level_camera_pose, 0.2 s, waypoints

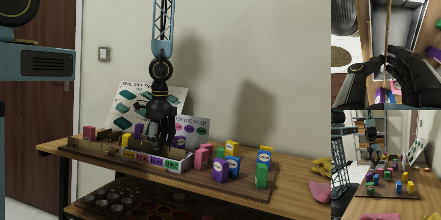R -2 290 1017, 5 100 8, 42 -10 90, 0, tips 0 -12 175, 30 9 177, 0 9 178, -30 9 178. Base. Camera 1155, 1 15 99, 100 -8 0
R500572504505600508542490590000t500500500i500500500m500500500r500500500 B500500500

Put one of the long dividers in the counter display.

R500575504t500510496i500495498m500494498r500495498
